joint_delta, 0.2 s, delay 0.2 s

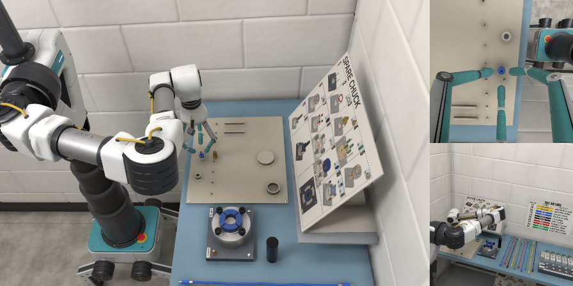R joints 96 27 -107 129 84 -76 -48, 407 6 69, 0 0 -100, -87 49 0, 32, tips 0 -22 200, 20 11 200, -19 11 199. Torso joints 408. Base. Camera 591 -821 1073, -10 64 -76, 99 5 -9

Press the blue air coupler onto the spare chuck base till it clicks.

R472494477486464511500501t500500500i500500500m500500500 B500500500
